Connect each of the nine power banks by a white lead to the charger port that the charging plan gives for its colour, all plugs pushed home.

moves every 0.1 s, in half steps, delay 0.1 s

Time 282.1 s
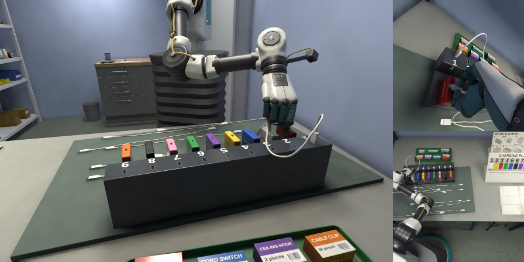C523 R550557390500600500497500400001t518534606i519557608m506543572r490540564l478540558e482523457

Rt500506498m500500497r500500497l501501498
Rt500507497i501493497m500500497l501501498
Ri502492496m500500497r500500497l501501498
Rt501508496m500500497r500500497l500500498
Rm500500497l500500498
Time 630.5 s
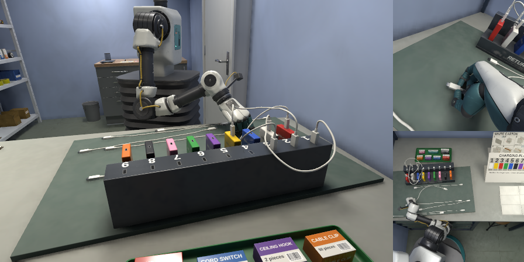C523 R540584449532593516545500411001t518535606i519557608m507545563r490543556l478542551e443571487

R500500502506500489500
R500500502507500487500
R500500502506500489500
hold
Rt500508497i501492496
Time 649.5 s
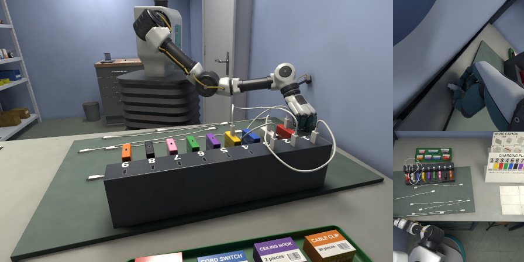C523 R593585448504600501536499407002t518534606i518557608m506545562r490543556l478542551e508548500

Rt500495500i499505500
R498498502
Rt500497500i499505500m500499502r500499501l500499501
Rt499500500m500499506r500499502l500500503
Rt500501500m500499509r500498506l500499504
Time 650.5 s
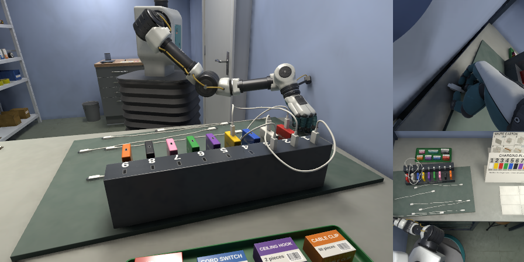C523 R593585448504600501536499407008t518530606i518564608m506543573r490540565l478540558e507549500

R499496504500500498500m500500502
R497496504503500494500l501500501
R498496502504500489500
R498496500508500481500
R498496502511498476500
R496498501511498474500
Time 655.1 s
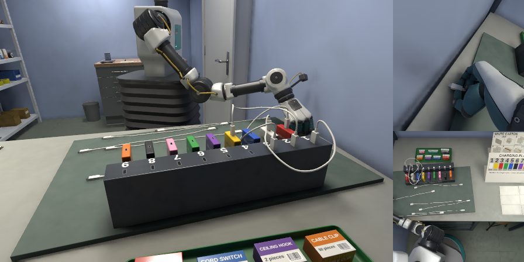C523 R593587449526596513530505405000t518535606i519556608m506543568r490540560l479540555e501555499

Rm500500497r500501497l500500498
hold
R500494502
R500488502m500501498r499501499l500501499
R498482502
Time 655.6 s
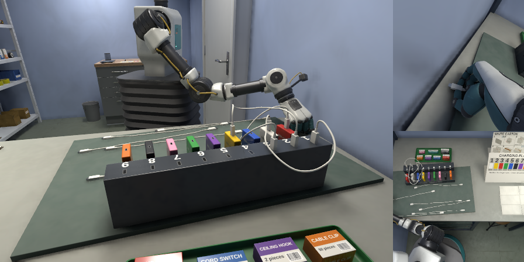C523 R593586449526596513530505405000t518535606i519556608m506543565r490541557l479541552e501554498

R497480504
R497484504m500501499r500502499l500501499
hold
R500494502
hold
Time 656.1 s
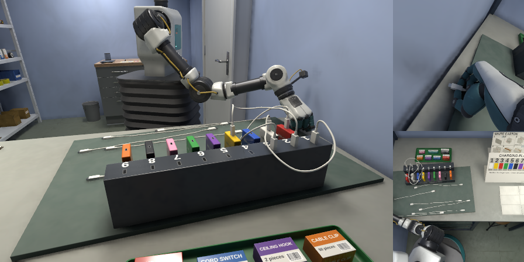C523 R593584449526596513530505405001t518535606i519556608m506545563r490543556l478542551e501554499

hold
Rt501509495i502490494
Rt502517490i503484489m500500501r500499501l501499501
Rt503522486i505479485r500500501
Rt503522486
Rt503523486i504479485r500501499l500500499
Rm500500499
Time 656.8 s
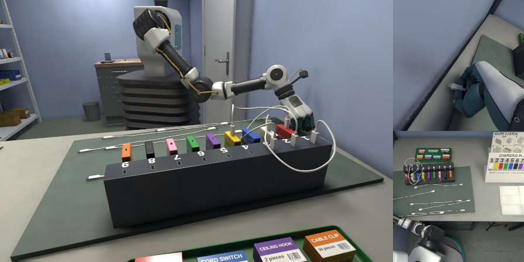C523 R593584449526596513530505405000t517536605i519555607m506545564r490543557l479541552e501554499

hold
hold
hold
R496474499
R491454494498500502500
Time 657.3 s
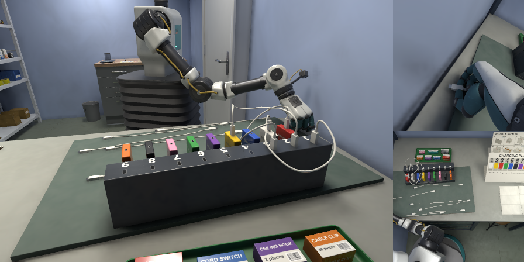C523 R593584449526596514530505405000t515536605i519556607m506545563r490543556l478541551e501554498

R474444475491500506500
R454452455485500514500
R436454439483502517500
R427452433480502519500
R422450437480502521500t506522486i505479484
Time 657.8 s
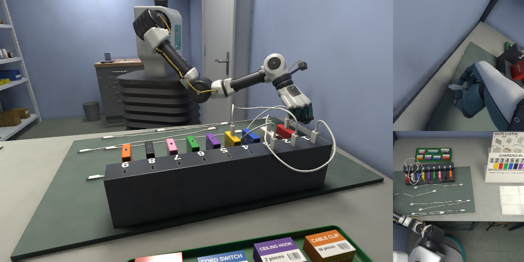C523 R583572438518598504529498404000t515536605i519556607m506545563r490543556l478541551e499555492

R421448443480504521500
R418446448480504521500
R415446452480504521500
R413444455482504521500
R414442461484506521500
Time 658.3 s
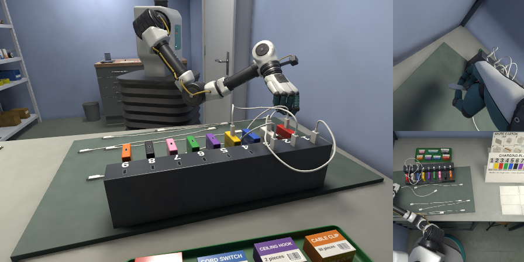C523 R562560423500599486528487405000t517536605i519556607m506545563r490543556l478541551e493556483

R413440467483506523500
R412440469483506523500
R414446458485506526500
R421456443487508526500
R435472421491508527500
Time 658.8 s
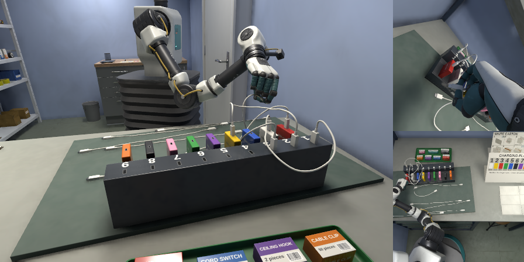C523 R539546413480594474527480406000t517536605i519556607m506545563r490543556l478541551e486555471

R450486409493508525500
R454492400493508525500
R455496406496508522500
R463506426497508516500
R476518453
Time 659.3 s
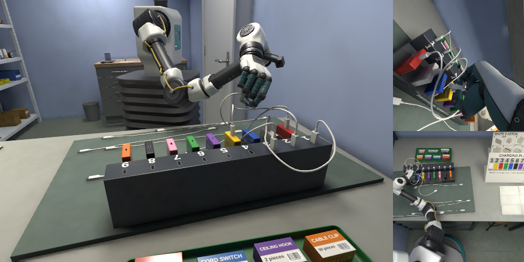C523 R526544389458587472524481405000t517536605i519556607m506545563r490543556l478541551e479547457

R490524478497502504500
R496520491
R500510500
hold
hold
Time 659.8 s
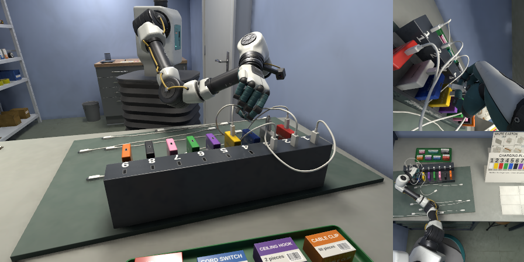C523 R524549384456585472523480405000t517536605i519556607m506545563r490543556l478541551e477548456

hold
hold
R500496502499500506500
R504496501497500514500
R506498501494500523500
R508498501493500529500
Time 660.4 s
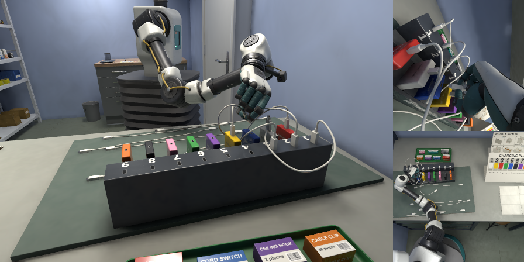C523 R524549384449581470525481405000t517536605i519556607m506545563r490543556l478541551e481547458

R508498501492500533500
R508496500491500535500t506522486
R508498501491502537500
R508500501491502535500
R507504503492500531500
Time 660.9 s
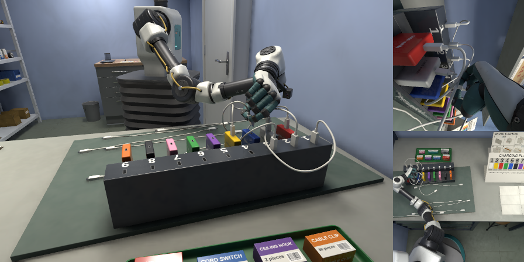C523 R526549383427559467529483406000t519536605i519556607m506545563r490543556l478541551e490546463

R506508503493500527500
R504510503494500519500t501523486
R502508502495500513500
R500504502
hold
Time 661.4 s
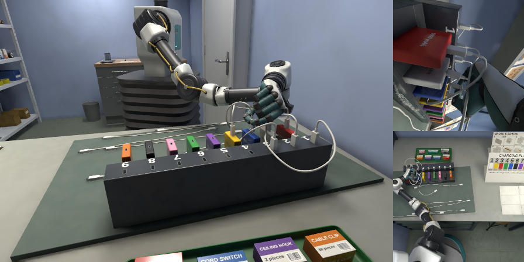C523 R527551383418545464532484407000t518536605i519556607m506545563r490543556l478541551e493545465

R497496504
hold
hold
R497496504509498504500
R495498503517498507500
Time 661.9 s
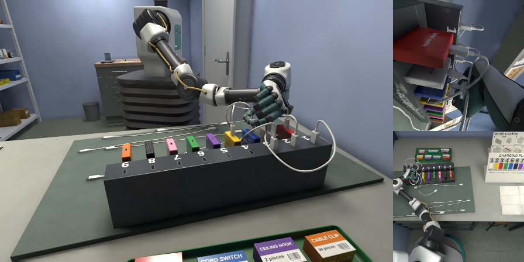C523 R527551383418545465532486406000t518536605i519556607m506545563r490543556l478541551e493545465

R497496504513500507500
R497496504506500503500
hold
hold
hold
hold
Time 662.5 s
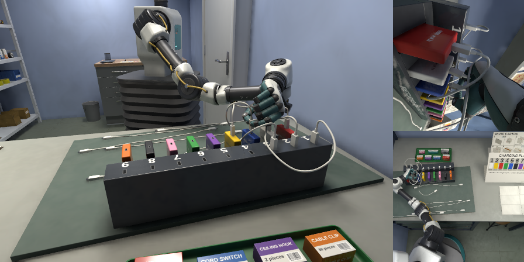C523 R526551384417545468533493406000t518536605i519556607m506545563r490543556l478541551e494545465

R500496502
R502496502498500500500
hold
R500498502
R498500502
hold
R497500504
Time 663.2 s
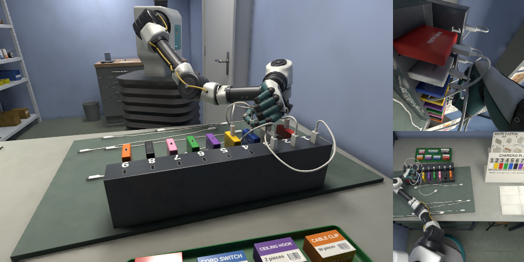C523 R527551383417545467533492406000t518536605i519556607m506545563r490543556l478541551e494545465

R499500504
hold
hold
hold
hold
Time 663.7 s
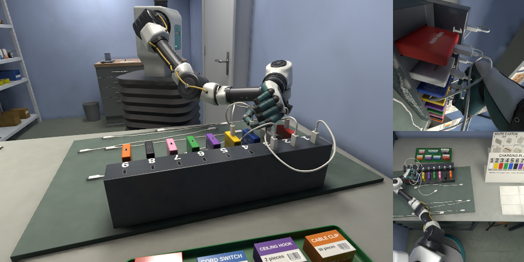C523 R527552384417545467533492406000t517536605i519556607m506545563r490543556l478541551e494545465

R497500504498500500500
R497502504496500499500
R497502504496500499500
hold
hold
hold
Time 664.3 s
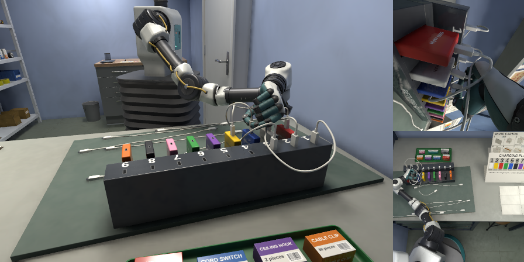C523 R527552384417545466533490406000t517536605i519556607m506545563r490543556l478541551e493545465

R497500504500500500500
hold
hold
hold
R497502504
hold
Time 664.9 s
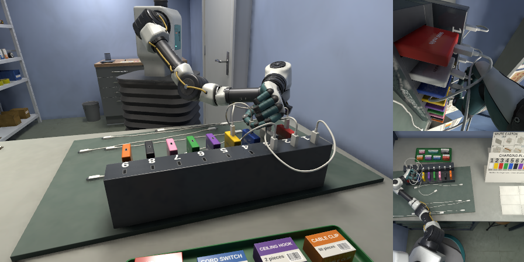C523 R527552384417545466533490406000t517536605i519556607m506545563r490543556l478541551e493545465

hold
R499504504
hold
hold
hold
R497504504
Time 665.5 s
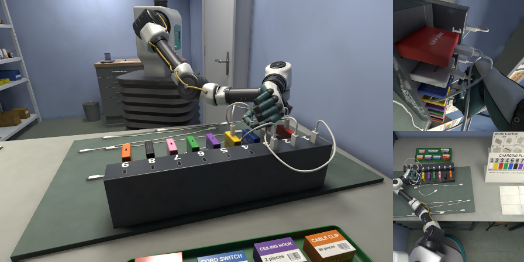C523 R527552384418545466533489406000t516536605i519556607m506545563r490543556l478541551e494545465

R495502503
R493502503
hold
R493502503
hold
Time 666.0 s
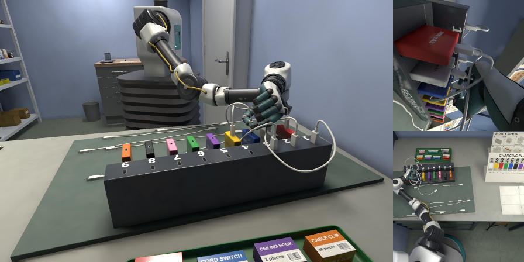C523 R526552383418545466533489406000t516536605i519556607m506545563r490543556l478541551e493545465

hold
R497502504
hold
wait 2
R501502504
R503502505
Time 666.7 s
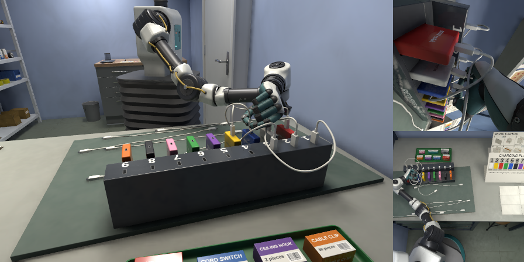C523 R526552383418545466533489406000t516536605i519556607m506545563r490543556l478541551e493545465

R503502505
R501502504
hold
hold
hold
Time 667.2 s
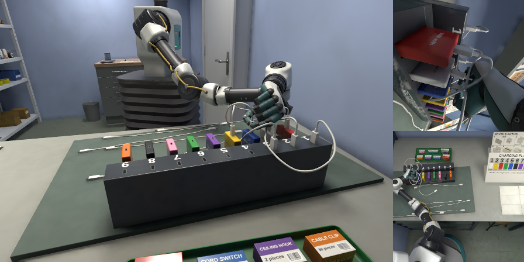C523 R527552384418545466533489406000t516536605i519556607m506545563r490543556l478541551e494545465

R499492504
R497486504
R495486503
R494490501
hold
R496494501
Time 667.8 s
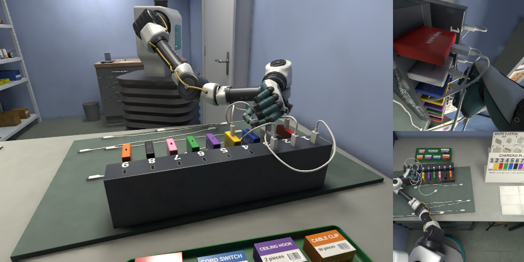C523 R526551384417545466533490406000t517536605i519556607m506545563r490543556l478541551e493545465

hold
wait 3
R498496502
R498498500
R498500502
R500500502
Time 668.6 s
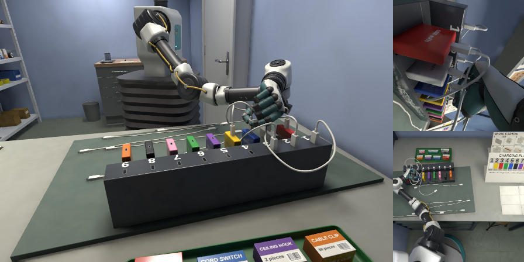C523 R526551383417545466533490406000t517536605i519556607m506545563r490543556l478541551e493545465

R499500504
R500502502
hold
R497500504
hold
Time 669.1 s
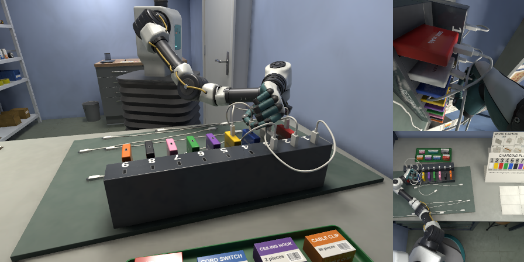C523 R526552383417545466533490406000t517536605i519556607m506545563r490543556l478541551e493545465

hold
hold
R500498502
R500500502
hold
R497500504
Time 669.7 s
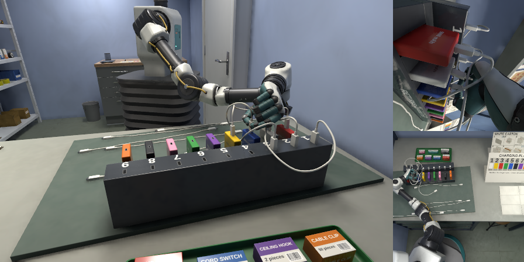C523 R526552383417545466533490406000t516536605i519556607m506545563r490543556l478541551e493545465

R497502504
hold
hold
hold
R500502502
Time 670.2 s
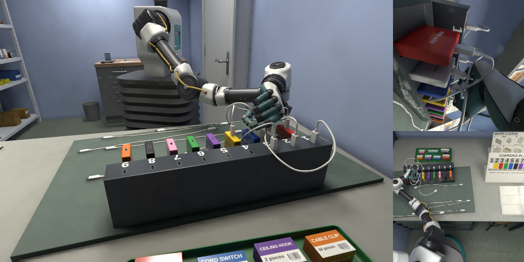C523 R526552383417545466533489406000t516537605i519556607m506545563r490543556l478541551e493545465

R498504502
R498506502
hold
hold
R497506504
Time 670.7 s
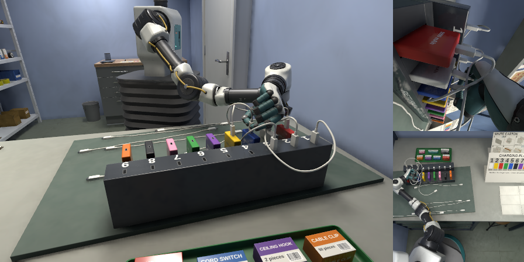C523 R526553383418545466533489406000t515537605i519556607m506545563r490543556l478541551e493545465

hold
hold
R497504506496500501500
R499504508488500500500
R498504510480500500500
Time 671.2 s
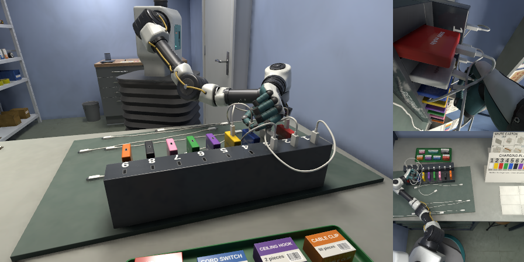C523 R526553383418544465532486406000t514537605i519556607m506545563r490543556l478541551e493546465

R498506510478498500500
R498506510482498501500
R497504507
hold
R497504504
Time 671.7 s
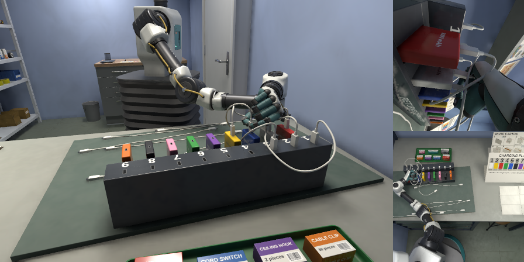C523 R526553384418540459533474409000t515537605i519556607m506545563r490543556l478541551e491548467

hold
hold
R497506504
R498508502
R498510502
R500510502
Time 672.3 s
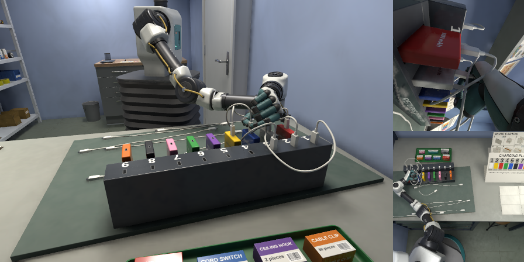C523 R526553383418540459533474409000t515537605i519556607m506545563r490543556l478541551e491548467

R500510502
hold
R498508502
R498510502
hold
R498510502
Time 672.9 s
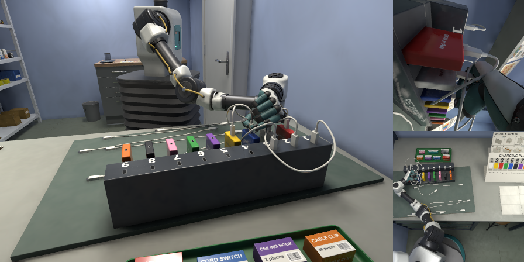C523 R526554383418540459533474409000t514537604i519556607m506545563r490543556l478541551e491548467

hold
hold
R498498502
hold
R498498502
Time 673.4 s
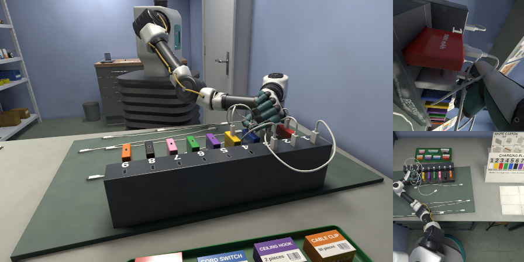C523 R526554383418540459533474409000t514537605i519556607m506545563r490543556l478541551e491548467

R497496504t506521487i505478485
Rt505515492i503485490m500499502r500499502l500499501
Rt504503499i501498497m500499506r500499504l501499503
Rt503494503i499507500m500498509r500496507l501498507
R498496502t502492502i498509500m500499508r500498508l500499505
R498496502t502492502i498508500m500500506l500499503
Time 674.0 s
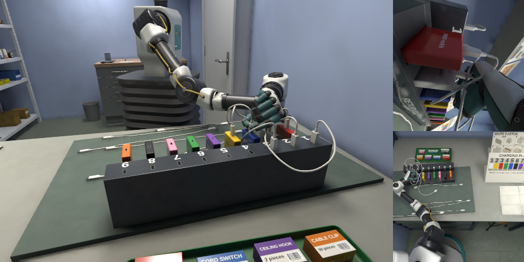C523 R526554383418540459533475409002t517534606i519560607m506543570r490540561l479539555e491548467

Ri499504500m500500502l500500502
Rt500499500m500501502r500500502
Ri500499500
Rt500501499l500500502
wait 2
R505484505t500499500
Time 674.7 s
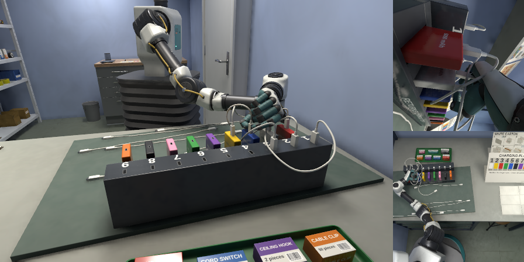C523 R526554383418540459533475409011t518529606i517565608m506544574r490540566l478539560e491548467

R510472510
R520460514
R523452517498500500500
R525440519
R520432522
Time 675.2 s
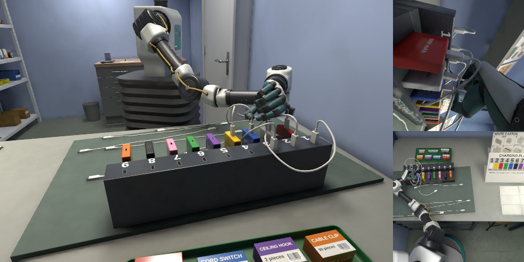C523 R531546385418539459533474409011t517528606i517565608m506544574r490540566l478539560e496545468

R512428523
R502430521
R497442518
R495456515
R496476509
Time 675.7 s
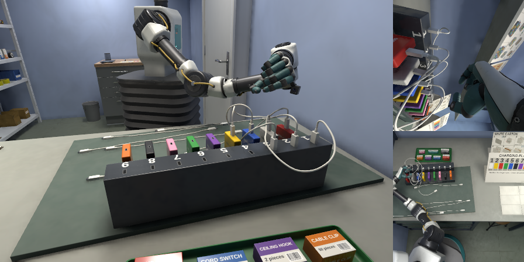C523 R533530390418540459533474409011t517528606i517565608m506544574r490540566l478539560e499542468

R497488506
hold
hold
hold
R498502522505498495500
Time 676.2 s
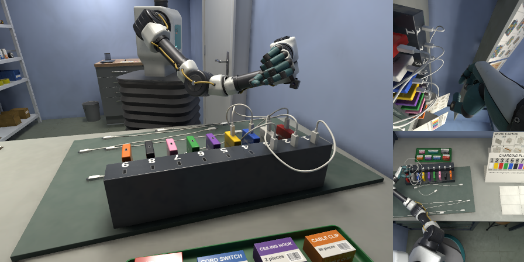C523 R533528391418539459533474409011t517528606i517565608m506544574r490540566l478539560e500542468

R496506544510494490500
R492512566517488487500
R488518575521484484500
R486536565526478482500
R485552548528472483500
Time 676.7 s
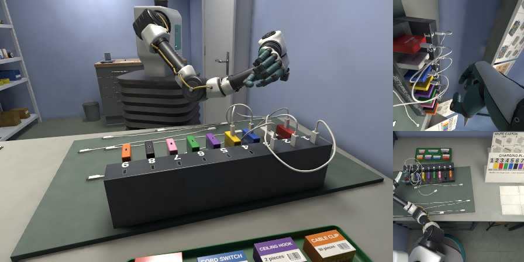C523 R531534404429555457541483410011t517528606i517565608m506544574r490540566l478539560e495550474

R488562530529468485500
R492564523529466485500
R496562522527464487500
R500560522527464489500
R501550525522466490500
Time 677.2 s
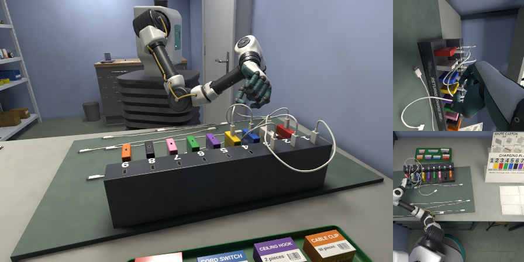C523 R531552410450573454565497424011t517528606i517565608m506544574r490540566l478539560e479560475

R501540525520472492500
R502528523515478495500
R503518519511484496500
R502510513
hold
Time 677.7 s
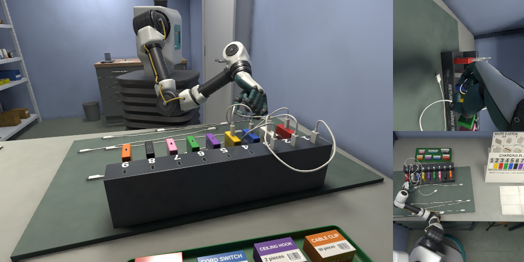C523 R532559415462581455578502437011t517528606i517565608m506544574r490540566l478539560e470563474

R497496504500500500500
R498496502
hold
R500492502
R499480504e498482498
R499462504e496464499
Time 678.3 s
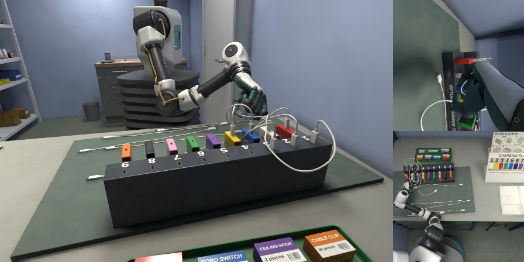C523 R532559415462581455578502437011t517528606i517565608m506544574r490540566l478539560e471562473

R500446502e496448497
R498440502e499446496
R497444504e498448498
R499450504e496450499
R500454502e496450499
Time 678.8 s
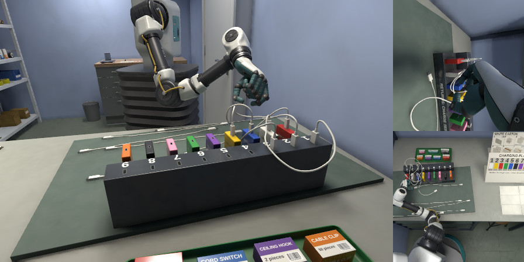C523 R532546415462581455578502437011t517528606i517565608m506544574r490540566l478539560e471549474

R500454502e494452499
R500454502e496452499
R499456504e494452499
R499464504e489456502
Re490470500
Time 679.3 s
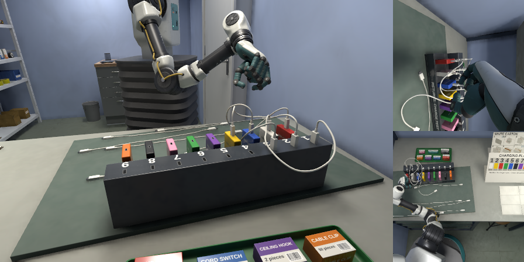C523 R532535415462581455578502437011t517528606i517565608m506544574r490540566l478539560e470537475

hold
R500500502
hold
R500492502
hold
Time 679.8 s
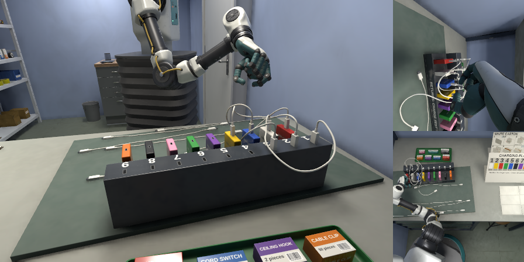C523 R532535415462581455578502437011t517528606i517565608m506544574r490540566l478539560e470536475

B501500498
B503503491
B508506478
B513510463
B518513451
